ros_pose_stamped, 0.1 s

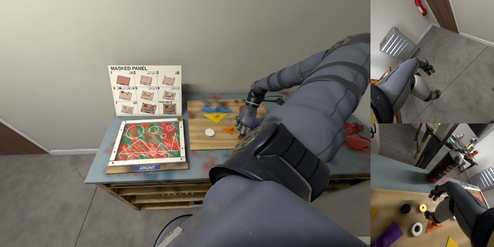R 182 -572 946, 0 0 -100, -28 96 0, 38, tips 15 20 124, 24 73 125, 6 73 126, -10 40 66, -21 39 60. L 541 403 1183, -7 -3 -100, -85 -52 8, 52, tips 15 -13 124, 24 -80 125, 6 -80 125, -10 -40 66, -21 -40 59. Base. Head -46 49. Camera 104 -56 1498, 46 -47 -75, -72 -70 0
right_pose: {position: {x: 0.1819, y: -0.5722, z: 0.9459}, orientation: {x: -0.143, y: 0.990, z: 0.000, w: 0.000}}
right_gripper: {position: 0.0377}
right_thumb: {thumb_x: 0.0152, thumb_y: 0.0204, thumb_z: 0.1243}
right_index: {index_x: 0.0241, index_y: 0.0733, index_z: 0.1254}
right_middle: {middle_x: 0.0059, middle_y: 0.0729, middle_z: 0.1256}
right_ring: {ring_x: -0.0098, ring_y: 0.0400, ring_z: 0.0658}
right_little: {little_x: -0.0210, little_y: 0.0386, little_z: 0.0600}
left_pose: {position: {x: 0.5414, y: 0.4031, z: 1.1835}, orientation: {x: 0.872, y: -0.488, z: -0.022, w: 0.031}}
left_gripper: {position: 0.0517}
left_thumb: {thumb_x: 0.0147, thumb_y: -0.0135, thumb_z: 0.1241}
left_index: {index_x: 0.0235, index_y: -0.0804, index_z: 0.1254}
left_middle: {middle_x: 0.0062, middle_y: -0.0800, middle_z: 0.1251}
left_ring: {ring_x: -0.0103, ring_y: -0.0399, ring_z: 0.0659}
left_little: {little_x: -0.0212, little_y: -0.0395, little_z: 0.0593}
base: {forward: 0.0000, left: 0.0000, turn_left: 0.000}
head: {pan: -0.802, tilt: 0.855}

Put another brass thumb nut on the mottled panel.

right_pose: {position: {x: 0.1822, y: -0.5724, z: 0.9412}, orientation: {x: -0.143, y: 0.990, z: 0.000, w: 0.000}}
right_thumb: {thumb_x: 0.0154, thumb_y: 0.0210, thumb_z: 0.1244}
right_index: {index_x: 0.0240, index_y: 0.0728, index_z: 0.1254}
right_middle: {middle_x: 0.0059, middle_y: 0.0728, middle_z: 0.1256}
right_little: {little_x: -0.0211, little_y: 0.0391, little_z: 0.0598}
left_pose: {position: {x: 0.5417, y: 0.4029, z: 1.1834}, orientation: {x: 0.872, y: -0.488, z: -0.022, w: 0.031}}
left_gripper: {position: 0.0515}
left_thumb: {thumb_x: 0.0148, thumb_y: -0.0132, thumb_z: 0.1242}
left_index: {index_x: 0.0235, index_y: -0.0805, index_z: 0.1255}
left_ring: {ring_x: -0.0104, ring_y: -0.0401, ring_z: 0.0655}
left_little: {little_x: -0.0211, little_y: -0.0398, little_z: 0.0592}
head: {pan: -0.800, tilt: 0.855}
